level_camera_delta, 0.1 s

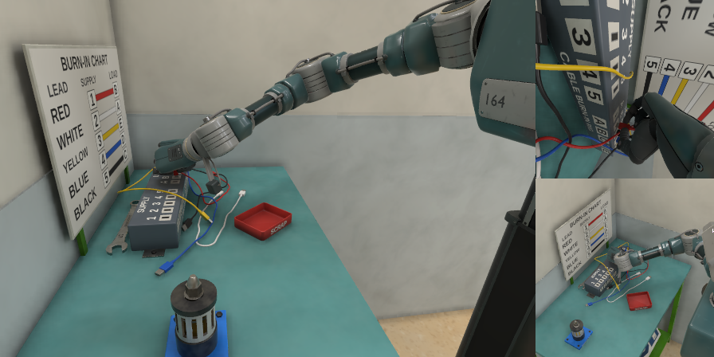R -232 301 742, -18 57 80, -96 6 -26, 2, tips 16 34 106, 18 57 108, 7 45 63, -10 43 56, -22 42 51. Base. Camera 1194, 2 39 92, 100 -4 0

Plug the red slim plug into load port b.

R503505500500500499498t505521488i505479483m500500500r500499500l501499501
